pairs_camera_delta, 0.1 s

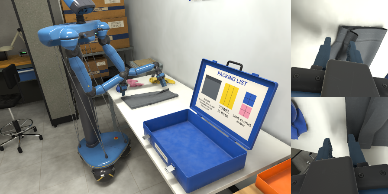R -228 -39 1973, -11 69 72, 45 68 -58, 35. L 190 -119 2055, 38 93 3, 37 -12 -92, 35. Base. Camera 850, -7 -90 -43

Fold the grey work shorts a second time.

R: position x=+0 y=-8 z=-4 rotation rx=+0.4 ry=+0.0 rz=-0.1 | L: position x=-7 y=-10 z=+1 rotation rx=+3.0 ry=-1.0 rz=+0.5 grip=+3 | base forward=+0 left=+0 turn_left=+0.0
